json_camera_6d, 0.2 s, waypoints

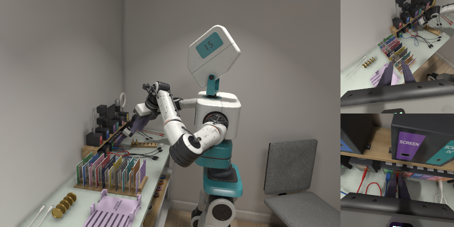R -385 225 1716, -61 72 31, 16 -27 95, 7. L -156 74 1103, -46 65 60, 68 -18 71, 30. Base. Camera 767, 5 -96 -29
{"right": {"position": [-0.385, 0.225, 1.716], "rotation": [-0.772, -0.634, -0.051, 0.163, -0.275, 0.948], "gripper": 0.007}, "left": {"position": [-0.156, 0.074, 1.103], "rotation": [-0.567, -0.741, 0.361, 0.682, -0.176, 0.710], "gripper": 0.030}, "base": [0.000, 0.000, 0.000]}

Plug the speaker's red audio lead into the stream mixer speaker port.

{"right": {"position": [-0.381, 0.221, 1.714], "rotation": [-0.773, -0.632, -0.050, 0.163, -0.275, 0.948], "gripper": 0.022}, "left": {"position": [-0.155, 0.074, 1.103], "rotation": [-0.566, -0.741, 0.361, 0.682, -0.175, 0.710], "gripper": 0.030}, "base": [0.000, 0.000, 0.000]}
